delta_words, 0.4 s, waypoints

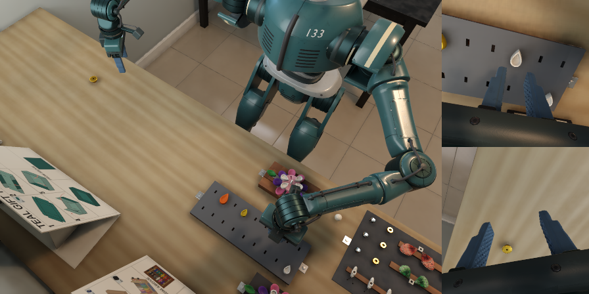R -329 804 794, -1 100 -1, 7 -1 -100, 62. L 163 894 230, 0 100 0, 81 0 -58, 25. Base. Camera 962, 1 87 50, 100 -1 0

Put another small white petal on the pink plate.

R right 0 L left 1 down 38 away 1 tipaway 0 B500500500
